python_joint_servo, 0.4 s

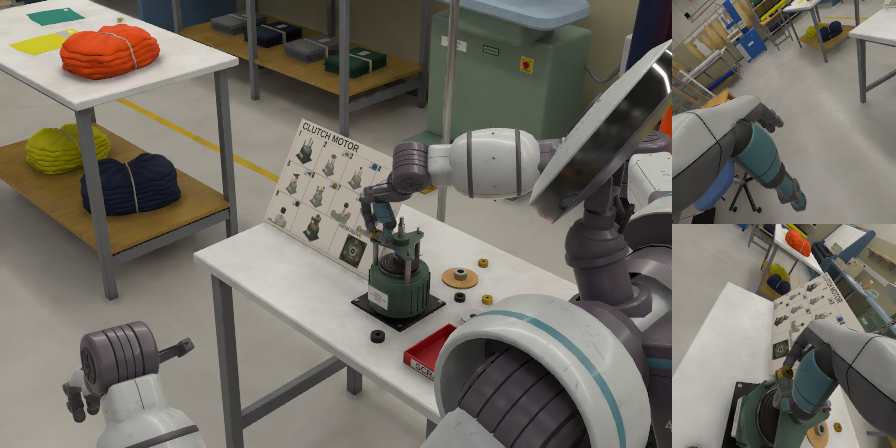R joints 103 55 -87 93 49 -67 67, 841 -364 934, -1 -1 -100, 94 -35 -1, 8, tips 25 37 132, 27 75 135, 9 56 78. L joints 40 39 11 121 41 -99 11, 635 436 1001, 0 0 -100, -100 0 0, 119, tips 21 13 152, 30 -130 154, 6 -130 154. Torso joints 468. Base. Camera -319 856 1924, 63 -60 -49, -69 -73 0
right.servo_j([1.791, 0.964, -1.523, 1.622, 0.861, -1.167, 1.169])
right.gripper.move(0.008)
right.move_thumb(0.025, 0.037, 0.132)
right.move_index(0.027, 0.075, 0.135)
right.move_middle(0.009, 0.056, 0.078)
left.servo_j([0.692, 0.682, 0.197, 2.104, 0.715, -1.726, 0.193])
left.gripper.move(0.119)
left.move_thumb(0.021, 0.013, 0.152)
left.move_index(0.030, -0.130, 0.154)
left.move_middle(0.006, -0.130, 0.154)
torso.move(0.468)
base.move(0.000, 0.000, 0.000)

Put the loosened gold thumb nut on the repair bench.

right.servo_j([1.813, 0.970, -1.531, 1.632, 0.878, -1.177, 1.169])
right.gripper.move(0.000)
right.move_thumb(0.025, 0.047, 0.128)
right.move_index(0.029, 0.062, 0.129)
left.servo_j([0.687, 0.681, 0.198, 2.105, 0.713, -1.724, 0.193])
torso.move(0.469)
